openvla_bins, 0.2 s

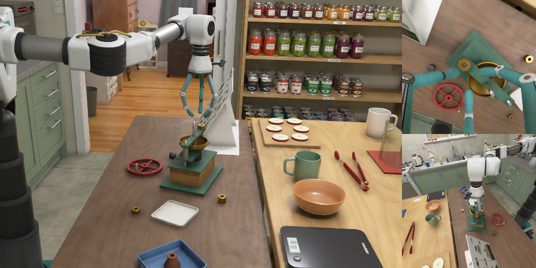R -6 -73 1472, -3 93 36, -13 36 -93, 39, tips 0 -26 199, 23 13 200, -22 13 199. Base. Camera 700, 3 -93 -37

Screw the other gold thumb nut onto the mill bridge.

112 130 101 130 79 109 59 128 128 128 128 128 128 127 129 128 128 128 128
